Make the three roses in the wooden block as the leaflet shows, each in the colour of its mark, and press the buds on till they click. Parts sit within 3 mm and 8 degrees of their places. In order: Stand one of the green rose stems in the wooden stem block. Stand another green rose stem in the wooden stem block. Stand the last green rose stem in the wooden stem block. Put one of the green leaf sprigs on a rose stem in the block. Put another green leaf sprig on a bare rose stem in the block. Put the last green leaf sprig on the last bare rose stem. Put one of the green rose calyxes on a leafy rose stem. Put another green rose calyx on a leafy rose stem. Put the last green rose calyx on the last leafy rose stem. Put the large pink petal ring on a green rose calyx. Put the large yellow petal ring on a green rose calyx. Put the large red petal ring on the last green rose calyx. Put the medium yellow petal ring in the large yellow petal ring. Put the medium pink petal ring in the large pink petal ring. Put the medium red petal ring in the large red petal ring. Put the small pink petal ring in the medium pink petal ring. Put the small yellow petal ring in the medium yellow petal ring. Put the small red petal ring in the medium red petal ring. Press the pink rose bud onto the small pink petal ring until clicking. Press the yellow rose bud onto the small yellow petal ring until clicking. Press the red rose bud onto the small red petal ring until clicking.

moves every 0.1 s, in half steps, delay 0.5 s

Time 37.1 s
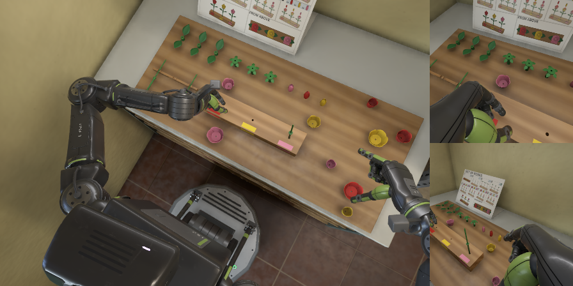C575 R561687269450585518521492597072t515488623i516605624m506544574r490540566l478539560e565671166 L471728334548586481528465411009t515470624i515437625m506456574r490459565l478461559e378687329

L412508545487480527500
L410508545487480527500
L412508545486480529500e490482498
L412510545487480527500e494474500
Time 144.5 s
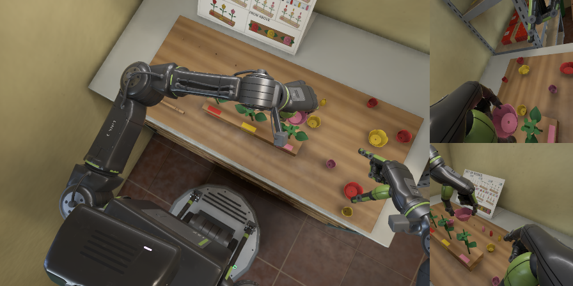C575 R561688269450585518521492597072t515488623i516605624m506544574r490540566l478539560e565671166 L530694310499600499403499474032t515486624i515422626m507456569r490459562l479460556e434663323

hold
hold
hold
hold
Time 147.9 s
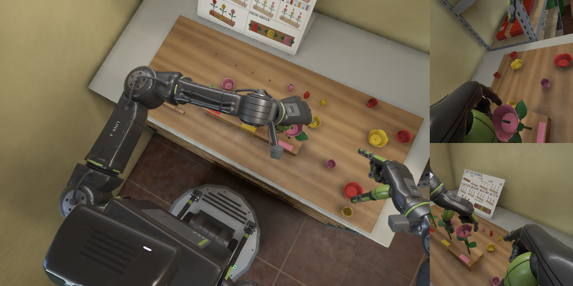C575 R561688269450585518521492597072t515488623i516605624m506544574r490540566l478539560e565671166 L527706307500600500403500474044t515494624i515413626m507456573r491459564l479460558e432671325

R504506506499500497500t500511501i500489501 L496484500
R515518517498500495500 L490470502501498498500
R529536534496500490500 L469466513497496497500
R542550546495500485500t500505500i500495500 L441466521492492494500e441490523
R544560551494498484500t500504501i500494501 L420470531490490494500
R546562552494498482500t500509501i500490501m500500498r500500498l501500498 L407476535488490493500
R548560551494500482500t500502500i499500500m501500500r500499500l501500500e513510557 L405480536489490491500
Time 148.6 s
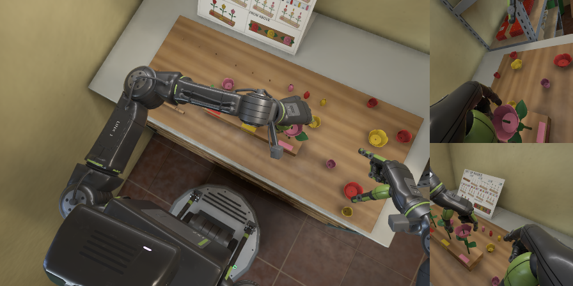C575 R563690270451586517521493597059t515496624i516596625m506544574r490540566l478539560e566671168 L527703307501600500404500473045t515494624i515413626m507456574r490460566l479460559e431669325

R549562549494500482500r500500501e510512558 L403484535489488491500
R549564549495500481500m500500501r500500501l500500501e509514562 L403486535486488492500
R548568551495500481500 L403488535486488492500
R548566551494500482500 L405488536488490493500
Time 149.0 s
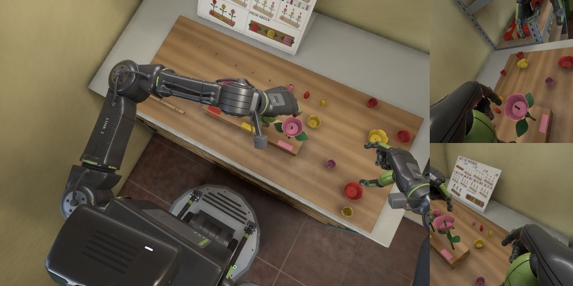C575 R574703281461591512519495598049t515502625i516589626m506544574r490541566l479539559e570675180 L511697313506600493406503467045t515494624i515413626m507456574r490460566l479460559e414669331

R547568548494500482500 L405490536488490493500
R542568544494500482500 L402488537488488493500
R535568536496500483500 L402488537488488493500
R519552521498500488500 L403490535488490493500
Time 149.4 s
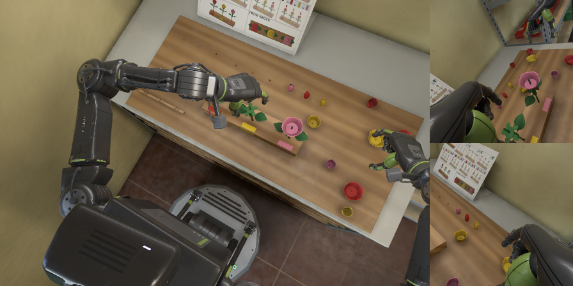C575 R586718292473596508518497598050t515503624i515591625m506544574r490540566l479539560e572678193 L490694321514598485410507457045t515494624i515413626m507456574r490460566l479460559e390672332

R506536507 L403492535488490493500
R500516500 L403490535489488491500
L405490536487488490500
L405492536486488492500
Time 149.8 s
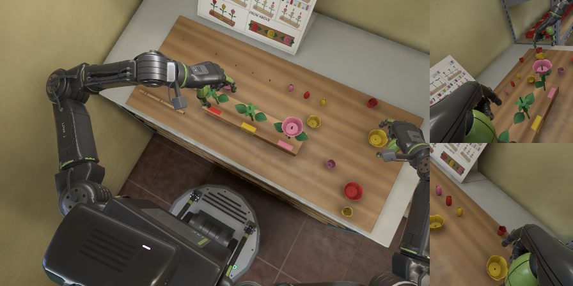C575 R596734302484599503517500599050t515502624i515591625m506544574r490540566l479539560e571683207 L470691329522595478414508449045t515494624i515413626m507456574r490460566l479460559e366675326

R501498498 L405492536488490493500
L407494535488490493500
L413494533490490494500
L434494524493492495500
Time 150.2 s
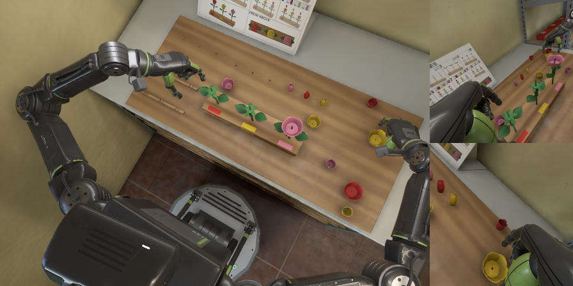C575 R597739303486599503517500599050t515502624i515591625m506544574r490540566l479539560e570686209 L451690336530591473419509442045t515494624i515413626m507456574r490460566l479460559e347675314

L460496513495496496500
L482498506496498498500
L496498500
hold
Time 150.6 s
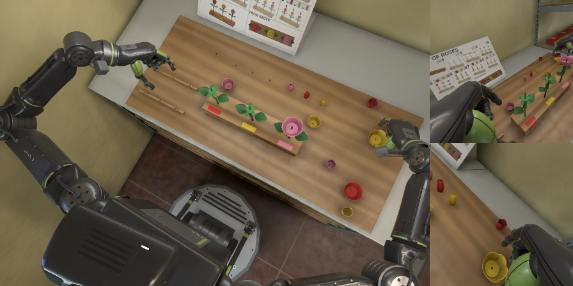C575 R597739303486599503517500599050t515502624i515591625m506544574r490540566l479539560e570686209 L431688344538586467425508435045t515494624i515413626m507456574r490460566l479460559e335672301

hold
L499498497
hold
hold
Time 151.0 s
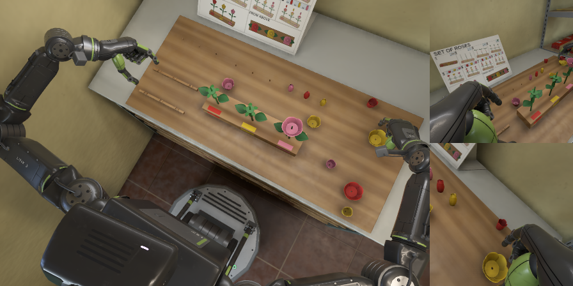C575 R597739303486599503517500599050t515502624i515591625m506544574r490540566l479539560e570686209 L423688347541584465427508432045t515494624i515413626m507456574r490460566l479460559e333671299

R501496498
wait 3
R504510502
R507522505
R507530505498500499500
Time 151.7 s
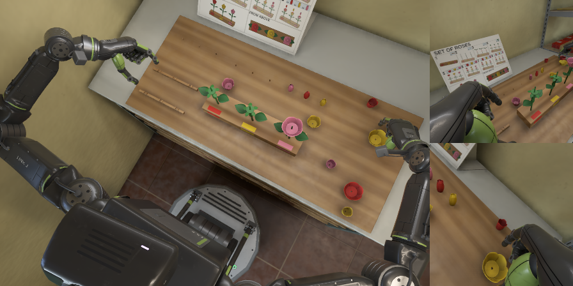C575 R597739303486599503517500599050t515502624i515591625m506544574r490540566l479539560e570686209 L423688347541584465427508432045t515494624i515413626m507456574r490460566l479460559e333671299

R507532505
R504528502e497506512
R500522500
R501510498
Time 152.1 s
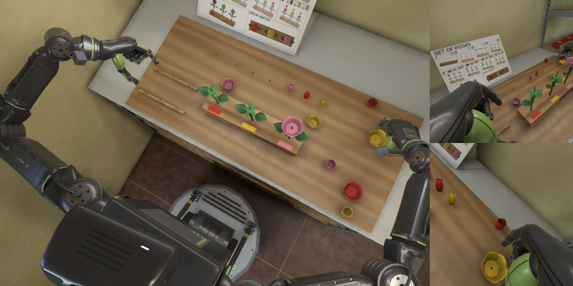C575 R598741303486599503517500599050t515502624i515591625m506544574r490540566l479539560e570687211 L423688347541584466427508432045t515494624i515413626m507456574r490460566l479460559e333671299

hold
hold
Rt500505500i500495500
R499498497
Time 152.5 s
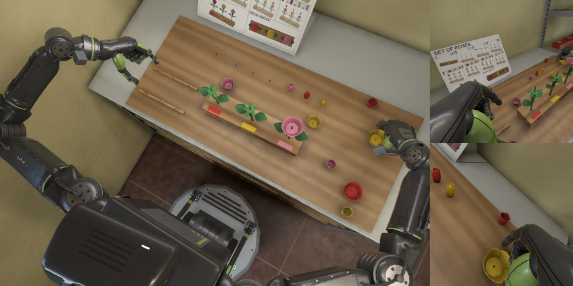C575 R599748304487599502517501599050t515502624i515591625m506544574r490540566l479539560e569689213 L423688347541584465427508432045t515494624i515413626m507456574r490460566l479460559e333671299

Rt500505500i500495500
Rt500504500i500495500
Rt500504500i500495500
Rt500504500i500495500
Rt500504500i500495500
Rt500504500i500495500
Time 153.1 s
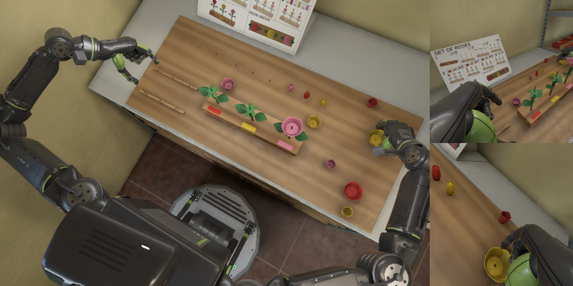C575 R599749304487599502517500599043t515507624i515587625m506544574r490540566l479539560e569689213 L423688347541584465427508432045t515494624i515413626m507456574r490460566l479460559e333671299

Ri500495500
Rt500504500i500495500
Rt500503500i500497500m500500499r500500499l500500499
Rm500500497r500500498l500500498
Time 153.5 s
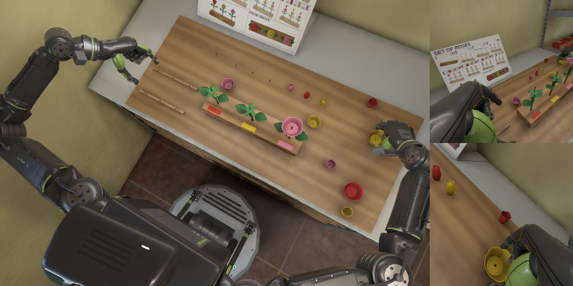C575 R599749304487599502517500599036t515511624i515581625m506544574r490540566l479539560e569689213 L423688347541584465427508432045t515494624i515413626m507456574r490460566l479460559e333671299

Rt501504500i501496500r500500497l500500497
Rm500500497
Rt500504500m500500498r500501498l501501498
hold
hold
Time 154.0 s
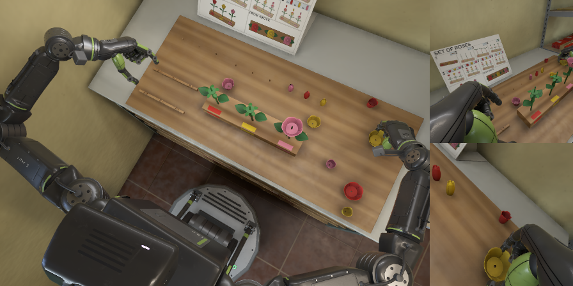C575 R599749304487599502517500599033t515513624i515578625m506544573r490540565l478539559e569689213 L423688347541584465427508432045t515494624i515413626m507456574r490460566l479460559e333671299

R496480498
R489460500
R470438505
R449424509
R434420512
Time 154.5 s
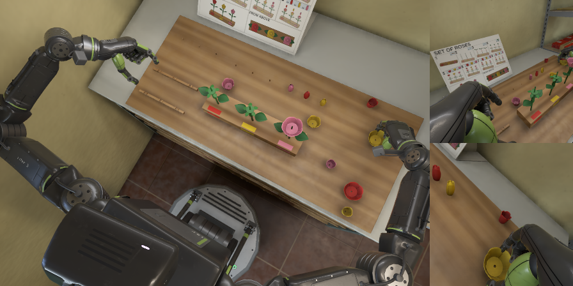C575 R599749304487599502517500599033t515513625i515578626m506544570r490541562l479540556e569689213 L423688347541584465427508432045t515494624i515413626m507456574r490460566l479460559e333671299

R424424511
R418428514e503470497
R418430515e502466505
R415434517
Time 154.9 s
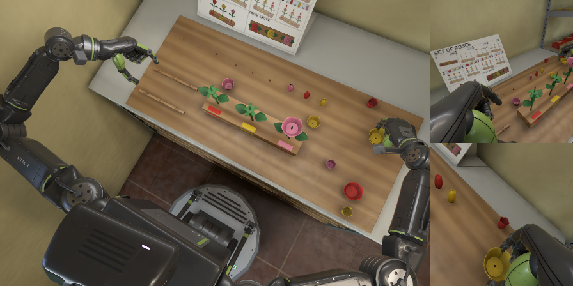C575 R594739305487599502517500599033t515513625i515578626m506544570r490541562l479540556e571684210 L423688347541584465427508432045t515494624i515413626m507456574r490460566l479460559e333671299

R413438516
R411438515
R411440517
R409442516
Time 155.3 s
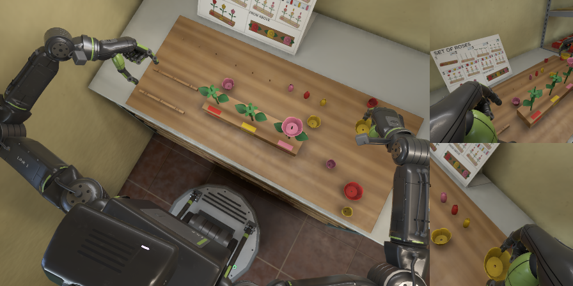C575 R575720309487599502517500599033t515513625i515578626m506544570r490541562l479540556e571677209 L423688348541584466427508432045t515494624i515413626m507456574r490460566l479460559e333671299

R409444516t501504500m500500499r500500499
R407448515e486470548
R404450516e484466550 Le500500500
R404454518e477466555
